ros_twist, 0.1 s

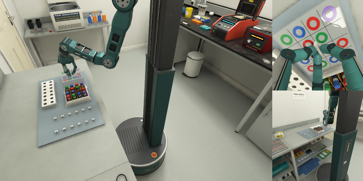R 453 -205 76, 0 0 -100, -65 76 0, 6, tips 0 -10 152, 12 7 153, -8 5 153. Base. Camera 238 793 705, -19 -73 -65, -97 25 0

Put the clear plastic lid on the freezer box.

twist: {linear: {x: 0.000, y: 0.000, z: 0.000}, angular: {x: 0.00, y: 0.00, z: 0.00}}
gripper: {position: 0.002}
thumb: {thumb_x: 0.000, thumb_y: 0.043, thumb_z: -0.016}
index: {index_x: -0.051, index_y: -0.026, index_z: -0.032}
middle: {middle_x: 0.040, middle_y: -0.030, middle_z: -0.036}
cmd_vel: {linear: {x: 0.000, y: 0.000}, angular: {z: 0.00}}
